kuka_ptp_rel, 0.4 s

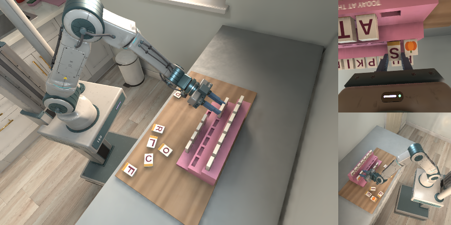R joints -20 35 7 114 56 -46 -31, 675 149 121, 88 -22 -42, 24 97 0, 35. Torso joints 512. Base. Camera 670 -281 718, -26 50 -83, 95 30 -11

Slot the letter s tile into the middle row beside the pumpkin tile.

PTP_REL {A1 0.12, A2 1.10, A3 -0.01, A4 0.20, A5 -1.23, A6 -0.72, A7 1.48}
GRIP(25.7)
